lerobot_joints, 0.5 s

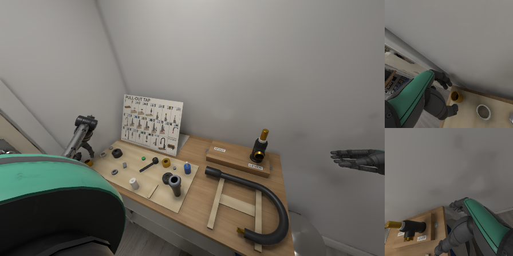R joints 48 39 -24 75 80 -67 47, 624 -204 971, -8 86 -50, 91 -15 -40, 96, tips 15 -12 123, 21 106 124, 4 106 125, -13 107 122, -28 104 102. L joints -4 52 42 68 7 -103 93, 184 776 856, 0 0 -100, 80 -59 0, 46, tips 15 -16 124, 24 -77 125, 7 -77 125, -10 -40 66, -21 -39 60. Torso joints 270. Base. Head 32 31. Camera 119 49 1340, 67 46 -59, 53 -84 -5
{"right_j1.pos": 47.8, "right_j2.pos": 38.7, "right_j3.pos": -24.5, "right_j4.pos": 75.3, "right_j5.pos": 80.4, "right_j6.pos": -67.2, "right_j7.pos": 46.6, "right_grip.pos": 100, "right_thumb_x.pos": 15.0, "right_thumb_y.pos": -12.0, "right_thumb_z.pos": 123.1, "right_index_x.pos": 21.1, "right_index_y.pos": 105.6, "right_index_z.pos": 124.2, "right_middle_x.pos": 4.0, "right_middle_y.pos": 106.3, "right_middle_z.pos": 125.3, "right_ring_x.pos": -12.5, "right_ring_y.pos": 106.7, "right_ring_z.pos": 121.6, "right_little_x.pos": -28.1, "right_little_y.pos": 104.4, "right_little_z.pos": 102.2, "left_j1.pos": -3.6, "left_j2.pos": 51.9, "left_j3.pos": 42.1, "left_j4.pos": 68.2, "left_j5.pos": 6.5, "left_j6.pos": -102.9, "left_j7.pos": 93.2, "left_grip.pos": 48, "left_thumb_x.pos": 15.2, "left_thumb_y.pos": -16.1, "left_thumb_z.pos": 124.0, "left_index_x.pos": 24.0, "left_index_y.pos": -77.3, "left_index_z.pos": 125.2, "left_middle_x.pos": 6.6, "left_middle_y.pos": -77.4, "left_middle_z.pos": 124.8, "left_ring_x.pos": -9.7, "left_ring_y.pos": -39.7, "left_ring_z.pos": 65.8, "left_little_x.pos": -21.0, "left_little_y.pos": -39.4, "left_little_z.pos": 59.6, "t1.pos": 270.2, "forward.pos": 0.0, "left.pos": 0.0, "turn_left.pos": 0.0, "pan.pos": 32.4, "tilt.pos": 31.4}

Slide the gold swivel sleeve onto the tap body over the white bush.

{"right_j1.pos": 47.8, "right_j2.pos": 38.7, "right_j3.pos": -24.5, "right_j4.pos": 75.2, "right_j5.pos": 80.4, "right_j6.pos": -67.2, "right_j7.pos": 46.6, "right_grip.pos": 100, "right_thumb_x.pos": 14.9, "right_thumb_y.pos": -12.0, "right_thumb_z.pos": 123.1, "right_index_x.pos": 21.1, "right_index_y.pos": 105.6, "right_index_z.pos": 124.3, "right_middle_x.pos": 3.9, "right_middle_y.pos": 106.3, "right_middle_z.pos": 125.3, "right_ring_x.pos": -12.6, "right_ring_y.pos": 106.7, "right_ring_z.pos": 121.6, "right_little_x.pos": -28.2, "right_little_y.pos": 104.3, "right_little_z.pos": 102.2, "left_j1.pos": -2.2, "left_j2.pos": 51.4, "left_j3.pos": 40.4, "left_j4.pos": 65.6, "left_j5.pos": 5.8, "left_j6.pos": -101.0, "left_j7.pos": 94.5, "left_grip.pos": 48, "left_thumb_x.pos": 15.2, "left_thumb_y.pos": -16.1, "left_thumb_z.pos": 124.0, "left_index_x.pos": 24.0, "left_index_y.pos": -77.3, "left_index_z.pos": 125.2, "left_middle_x.pos": 6.6, "left_middle_y.pos": -77.3, "left_middle_z.pos": 124.9, "left_ring_x.pos": -9.8, "left_ring_y.pos": -39.7, "left_ring_z.pos": 65.8, "left_little_x.pos": -20.7, "left_little_y.pos": -39.4, "left_little_z.pos": 59.8, "t1.pos": 270.2, "forward.pos": 0.0, "left.pos": 0.1, "turn_left.pos": 0.0, "pan.pos": 32.4, "tilt.pos": 31.3}
